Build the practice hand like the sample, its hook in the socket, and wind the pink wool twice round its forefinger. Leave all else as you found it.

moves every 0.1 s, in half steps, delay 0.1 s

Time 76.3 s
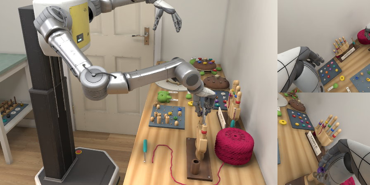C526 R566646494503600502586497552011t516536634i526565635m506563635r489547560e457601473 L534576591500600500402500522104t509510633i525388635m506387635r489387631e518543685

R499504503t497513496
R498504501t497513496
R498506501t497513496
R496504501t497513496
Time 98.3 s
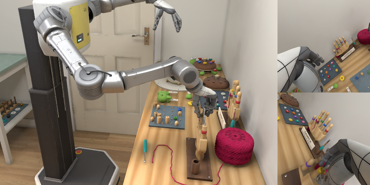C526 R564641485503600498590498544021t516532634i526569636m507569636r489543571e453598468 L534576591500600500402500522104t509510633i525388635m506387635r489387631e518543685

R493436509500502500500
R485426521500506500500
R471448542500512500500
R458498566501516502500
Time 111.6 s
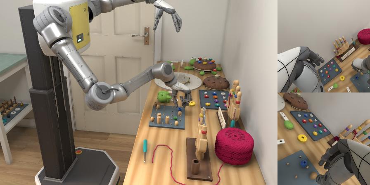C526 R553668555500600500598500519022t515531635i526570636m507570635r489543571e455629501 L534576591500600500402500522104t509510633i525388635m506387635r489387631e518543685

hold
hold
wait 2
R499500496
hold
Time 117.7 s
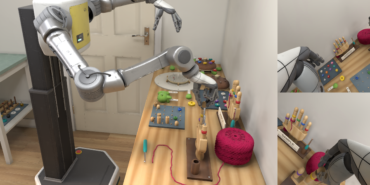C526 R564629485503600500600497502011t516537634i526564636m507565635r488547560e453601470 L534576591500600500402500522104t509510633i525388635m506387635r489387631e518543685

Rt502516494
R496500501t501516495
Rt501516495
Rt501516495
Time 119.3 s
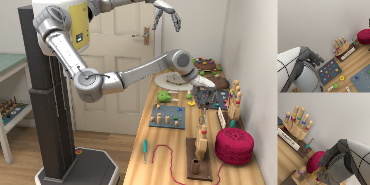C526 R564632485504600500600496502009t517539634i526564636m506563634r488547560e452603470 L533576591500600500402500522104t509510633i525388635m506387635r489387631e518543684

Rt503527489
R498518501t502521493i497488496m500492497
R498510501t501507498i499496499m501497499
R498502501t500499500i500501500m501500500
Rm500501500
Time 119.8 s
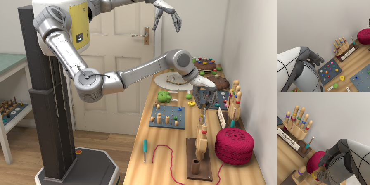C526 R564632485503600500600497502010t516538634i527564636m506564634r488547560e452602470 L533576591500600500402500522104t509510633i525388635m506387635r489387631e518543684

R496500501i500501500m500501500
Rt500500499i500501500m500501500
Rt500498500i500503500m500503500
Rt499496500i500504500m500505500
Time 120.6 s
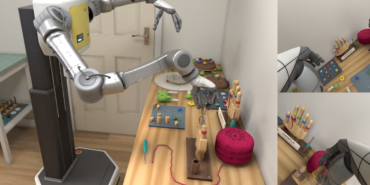C526 R564632485503600500600497502021t516533634i527570636m507570635r488547560e452602470 L534576591500600500402500522104t509510633i525388635m506387635r489387631e518543685

Rr500499506
Rt500499501i500499500r501499505
Rr501499505
R499484503r500498504
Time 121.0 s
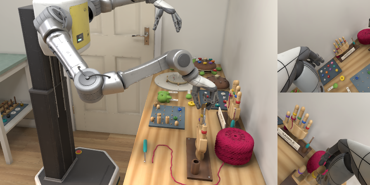C526 R564632485503600500600497502022t515532634i526570635m507569636r489545568e452602470 L534576591500600500402500522104t509510633i525388635m506387635r489387631e518543685

R499460503r500499502
R487454516500502500500e505480491
R470472544498502501500
R455504565494502502500
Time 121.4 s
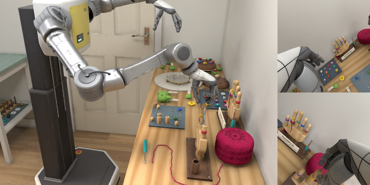C526 R562625487503600500600497502021t515532634i526569635m507569636r489544571e452600469 L534577591500600500402500522104t509510633i525388635m506387635r489387631e518543685

R449530576494504500500
R446548582494504500500
R447554584493502503500
R446556582493502503500
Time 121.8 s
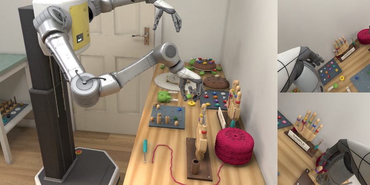C526 R552632503503600495600497499021t515532634i526569635m507569636r489544571e448607470 L533576591500600500402500522104t509510633i525388635m506387635r489387631e518543685

R446554582494504502500
R446554582494504502500
R446552582493502503500
R446552580493502503500
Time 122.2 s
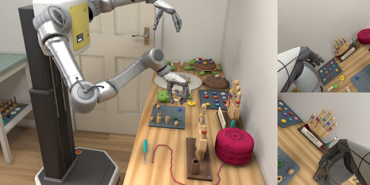C526 R541644519501599490600498497021t515532634i526569635m507569636r489544571e444618476 L534576591500600500402500522104t509510633i525388635m506387635r489387631e518543685

R446554580494504502500
R446556580494504502500
R449558576493504503500
R457556565494502502500e492534540
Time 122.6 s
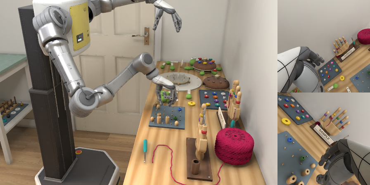C526 R529656536500599485600499494021t515532634i526569635m507569636r489544571e441628486 L534576591500600500402500522104t509510633i525388635m506387635r489387631e518543685

R472552543e491524525
R485540521498500501500e491514514
R493520505
hold
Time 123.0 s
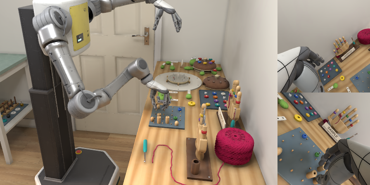C526 R524665544499598482600500493021t515532634i526569635m507569636r489544571e439634492 L534576591500600500402500522104t509510633i525388635m506387635r489387631e518543684

hold
R498498501
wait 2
R499500498
hold
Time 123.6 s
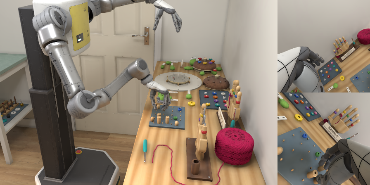C526 R524666543499598483600500494021t515532634i526569635m507569636r489544571e438634492 L534576591500600500402500522104t509510633i525388635m506387635r489387631e518543685

hold
hold
R498516501
R498532501
R498540501
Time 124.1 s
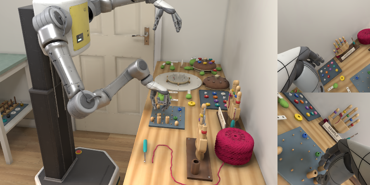C526 R524667543499598483600500493021t515532634i526569635m507569636r489544571e438634492 L534576591500600500402500522104t509510633i525388635m506387635r489387631e518543685

R498536501
R498522501
R498510501t500502500i500498500m500498500
Rt501506500i500495500m500495500
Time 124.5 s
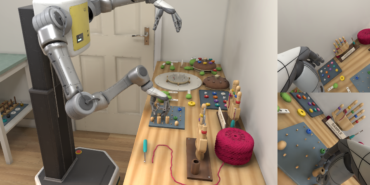C526 R524674543499598482600500493021t515532634i526569635m507569636r489544571e436636493 L534576591500600500402500522104t509510633i525388635m506387635r489387631e518543685

R497502499m500495500
Rt501505500i500495500m500495500
Rt500501500i499499500m500499500
Rt501507498i499497499m500497498
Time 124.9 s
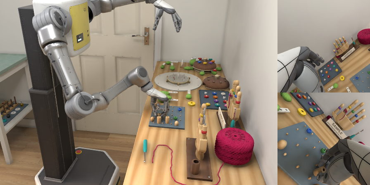C526 R524675543499598483600500494013t516536635i526565636m507565636r489544571e435636493 L534576591500600500402500522104t509510633i525388635m506387635r489387631e518543685

Rt501512496i499495498m500495497r500500497
R498498501t501515495i499493498m500494497
R498488501t501514495m500494497r500500497
R498472501t501513495i498492497m500493497r500500497
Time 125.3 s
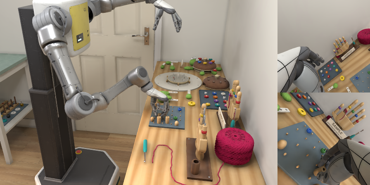C526 R524675543499598483600500494010t516538634i526565635m507564635r489544569e435636493 L534576591500600500402500522104t509510633i525388635m506387635r489387631e518543685

R497444499t501513496r500500497e520484490
R501420497t501513496r500500497e529478486
R506404489t501513496r500501497e536470483
R514400475t501514496i499493498r500501497e539464478
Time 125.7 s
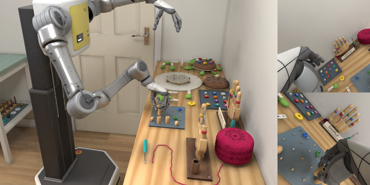C526 R524665543499599483600499494010t516538634i526564635m507564635r489544565e439634492 L534576591500600500402500522104t509510633i525388635m506387635r489387631e518543685

R523404456500498500500t501514496r500501497
R531416442t501514496r500501498
R538430427500498500500t501513496
R543442418499496498500t501513496r500502499
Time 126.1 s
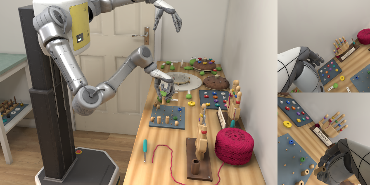C526 R529646535500599483600499495010t517538634i526564635m507564635r489545561e445626486 L534576591500600500402500522104t509510633i525388635m506387635r489387631e518543685

R548450414t501513496
R547454412499496498500t500513496
R548456414t500513496
R548456414499498498500t500514496
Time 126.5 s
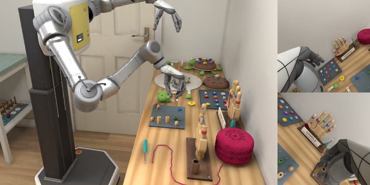C526 R539635517500599483600499497010t516538634i526564635m507564635r489547560e447616477 L534576591500600500402500522104t509510633i525388635m506387635r489387631e518543685

R548454414499496498500t500514496
R548454414t500514496e512450471
R547454412499498496500t500514495e514450475
R546456415500498496500t500514495
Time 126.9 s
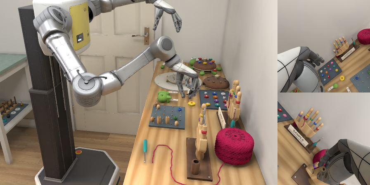C526 R550626499501598483600499500010t516538634i526564635m507564635r489547560e449606470 L534576591500600500402500522104t509510633i525388635m506387635r489387631e518543685

R545458418501496497500t500513495
R541464424499496498500t500513496
R529486448t500513496
R515510473t500513496
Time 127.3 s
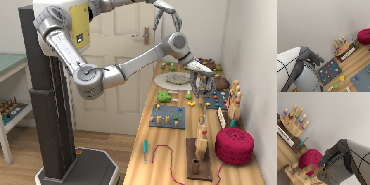C526 R560618481502599483600498502010t517538634i526564635m507564635r489547560e453596467 L534576591500600500402500522104t509510633i525388635m506387635r489387631e518543685

R504514490t500514496
Rt500514496
Rt500514496
Rt500514496
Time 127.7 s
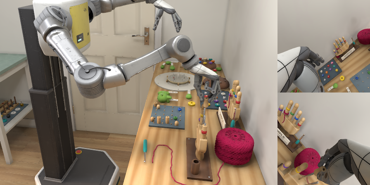C526 R563620477503598483600497502010t516538634i526564635m507564635r489547560e453596467 L534576591500600500402500522104t509510633i525388635m506387635r489387631e518543685

Rt500514496
R498498501t500514495
R498500501502500499500t500514495
R496502501504500500500t500514495
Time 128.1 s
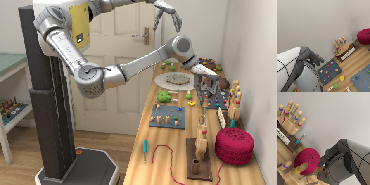C526 R563620477503598483600497502010t516538635i526564635m507564635r489547560e453596467 L534576591500600500402500522104t509510633i525388635m506387635r489387631e518543685

R496504501504500500500t500513496
R496504501t500513496
R499504503502500499500t500513496
R499504503t500514496m500494498
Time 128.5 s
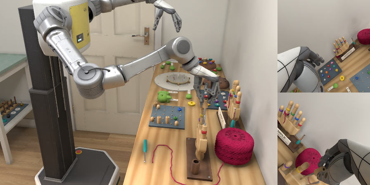C526 R562621477503599485600497502010t516538634i526564635m507564635r489547560e453597467 L534576591500600500402500522104t509510633i525388635m506387635r489387631e518543685

R499504503t500514495
R496506501t500514496
R496504501t500513495m499493497
Rt500513495
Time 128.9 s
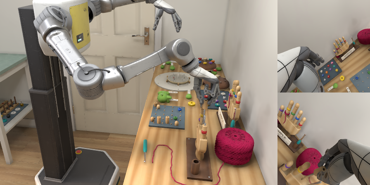C526 R563623477503599486600497502010t517538634i526564635m507565635r489547560e452597467 L534576591500600500402500522104t509510633i525388635m506387635r489387631e518543685

R499498503t500513495
Rt500513496
Rt500513496
Rt500513496
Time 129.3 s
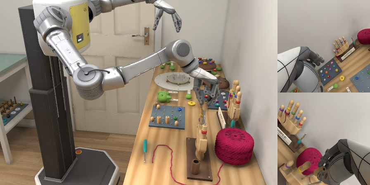C526 R563623477503599486600497502009t517539634i526564635m506564635r489547560e452598467 L534576591500600500402500522104t509510633i525388635m506387635r489387631e518543685

Rt500513496
R496496501t499513496
Rt499513496
Rt499513496
Rt499513496
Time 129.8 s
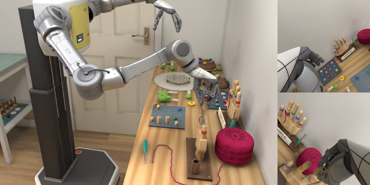C526 R562623477503599486600497502009t517538634i526564635m506564635r489547560e452598467 L534576591500600500402500522104t509510633i525388635m506387635r489387631e518543685

Rt499513496
R499500503t499513496
R499516503t499513496
R499534503t499513496
R498550501t499513496
R498560501t499513496
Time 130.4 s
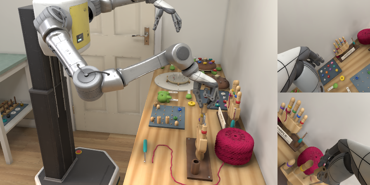C526 R563628477503599486600497502009t517538634i526564635m506564635r489547560e452599468 L533576591500600500402500522104t509510633i525388635m506387635r489387631e518543685

R498562501t499513496
R496562501t499513496m500494498
R499550503t499513496
R499536503t499510497i499495498m500495498
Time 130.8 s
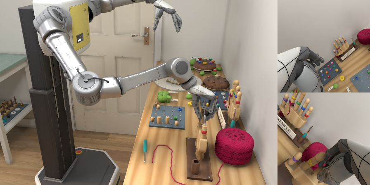C526 R563641477503599486600497502010t517538634i526564635m506564635r489547560e450605470 L534576591500600500402500522104t509510633i525388635m506387635r489387631e518543685

R496520501t500503499i500498499m500498499
R498508501t500499500i500501500m500501500
R499500503
Ri500501500m500501500
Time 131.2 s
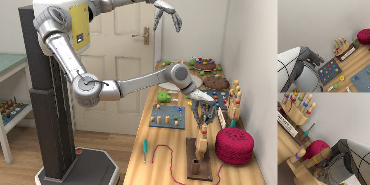C526 R563645477503599486600497502012t516536634i527565635m506565636r489547560e449608472 L534576591500600500402500522104t509510633i525388635m506387635r489387631e518543685

Rt500499500i500501500m500501500
Rt500497500i500503500m500503500
Rt499496500i500505500m500505500
R498494501i500503500m500503500r500499502
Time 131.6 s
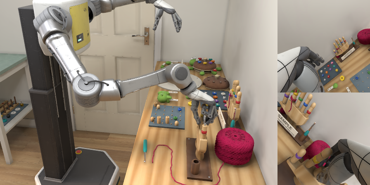C526 R563645477503599486600497502017t516534634i527567635m506567636r489547560e449608472 L534576591500600500402500522104t509510633i525388635m506387635r489387631e518543685

R498472501i499501500r500498505
R496444501r500499506
R497412503r500499506
R496398506500498500500r500499505
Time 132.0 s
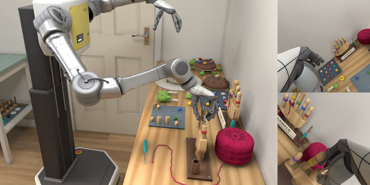C526 R562638477503599486600497502021t516532634i526569635m506570636r489545566e450606471 L534576591500600500402500522104t509510633i525388635m506387635r489387631e518543685

R490416530501488502500r500498504
R484450558503476503500
R480486579504468505500
R476514591504462505500r500500501e501504504
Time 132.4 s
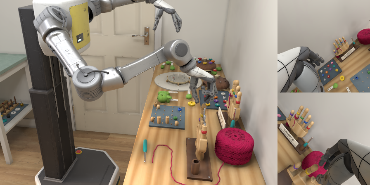C526 R561623485504599487599498514021t516532634i526569635m506570636r489543571e452599468 L533576591500600500402500522104t509510633i525388635m506387635r489387631e518543685

R474528597506460504500
R474528597506462504500
R476528596506462504500
R476530596506460504500
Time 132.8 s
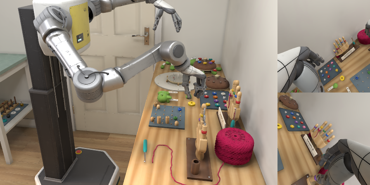C526 R555629505504600491592500540021t516532634i526569635m506570636r489543571e451601469 L534576591500600500402500522104t509510633i525388635m506387635r489387631e518543685

R476532596506460504500
R476536596506460504500
R475548594506462504500
R476560591506464504500
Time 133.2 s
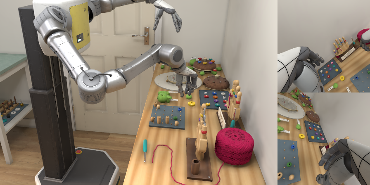C526 R551636525503600496576501565021t516532634i526569635m506570636r489543571e453605473 L534576591500600500402500522104t509510633i525388635m506387635r489387631e518543685

R478574580506468504500
R482586568505472502500
R486598551503478503500
R491602536503486501500
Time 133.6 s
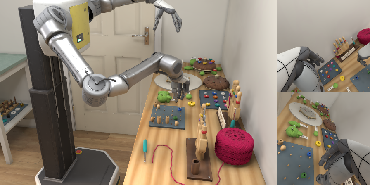C526 R546653541501600499560500580021t516532634i526569635m506570636r489543571e455611479 L534576591500600500402500522104t509510633i525388635m506387635r489387631e518543685

R494590517502494499500
R496570506
R498536501
hold
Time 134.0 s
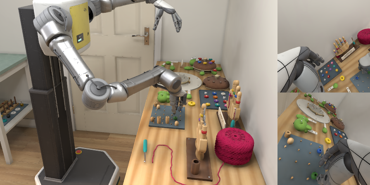C526 R546671544500600500556500583021t516532634i526569635m506570636r489543571e454618485 L534576591500600500402500522104t509510633i525388635m506387635r489387631e518543685

R498498501
hold
R498500501
R498512501
R496528501
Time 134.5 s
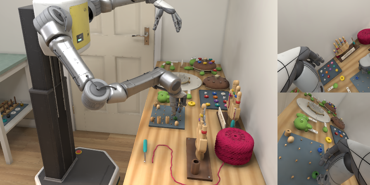C526 R546672544501600500556499583021t516532634i526569635m506570636r489543571e454619486 L534576591500600500402500522104t509510633i525388635m506387635r489387631e518543685

R496534501
R498532501
R498520501
R497508499t500502500i500499500m501498500
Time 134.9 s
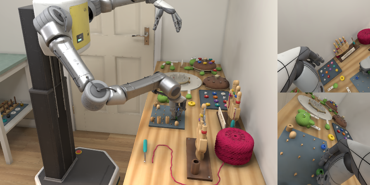C526 R546679544500600500556499583021t516532634i526569635m506570636r489543571e453621488 L534576591500600500402500522104t509510633i525388635m506387635r489387631e518543685

R497502499t501505500i500495500m501494500
R498502501t501505500
Rt501505500i500495500m500494500
Rt500504499i500499500m499498499
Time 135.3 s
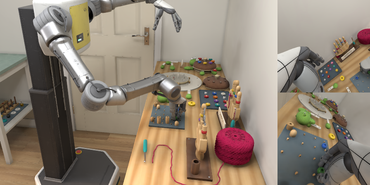C526 R546680544501600500556499583014t516535635i526566636m507565636r489543571e453622488 L534576591500600500402500522104t509510633i525388635m506387635r489387631e518543685

Rt501509497i499497499m499496498r500500498
Rt501515495i499495498m499494497r500500497
Rt501514495i498493497m500494497r500500497
Rt501514495i498492497m500492496r500500497
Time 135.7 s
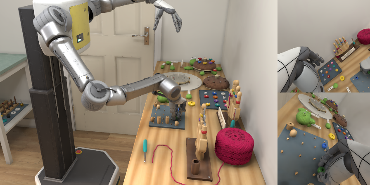C526 R546680544501600500556499583012t516537634i526566636m506565636r489543569e453622488 L534576591500600500402500522104t509510633i525388635m506387635r489387631e518543685

R498492501t501513496m500492497r500500497
R497480499t501514496m500493497r500500497
R497456499t501514496r500500497
R497428499t501514496i499492498r500501497
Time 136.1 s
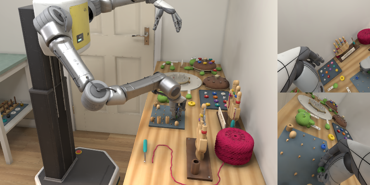C526 R546677544501600500556499583011t516537634i525565635m506564635r489543565e453621488 L534576591500600500402500522104t509510633i525388635m506387635r489387631e518543685

R500406494500502500500t501514496r500501497
R501394487500506500500t500514495
R504394473500510500500t500514495r500501498
R508396460500516500500t500514495
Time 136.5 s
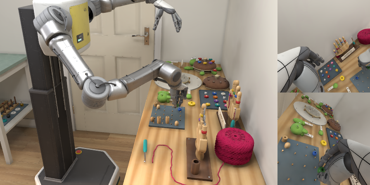C526 R546658542501600500559499581011t516537634i526565636m507564635r489545562e454615483 L534576591500600500402500522104t509510633i525388635m506387635r489387631e518543685

R513404445501522502500t500514496r500501499
R516414431501528502500t500514496r500502499
R518428420502534499500t500514496
R519442413501536497500t500514495
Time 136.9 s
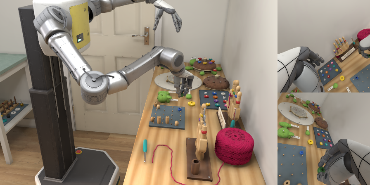C526 R549639529501600500572499570011t516537634i526565636m507564635r489547560e455607475 L534576591500600500402500522104t509510633i525388635m506387635r489387631e518543685

R519454408500538500500t500514495
R521462408500538500500t500514495
R522468409499538498500t500514496
R520472410499538498500t500514496
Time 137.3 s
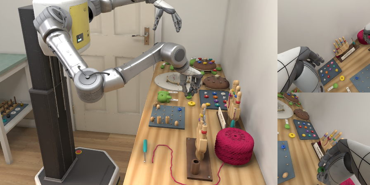C526 R554630510501600501588498547011t516537634i526565636m507564635r489547560e452602470 L534576591500600500402500522104t509510633i525388635m506387635r489387631e518543685

R520472410499538498500t500514496
R520470410499536498500t500514495
R521470412499536498500t500514495
R520474415499536498500t499514495
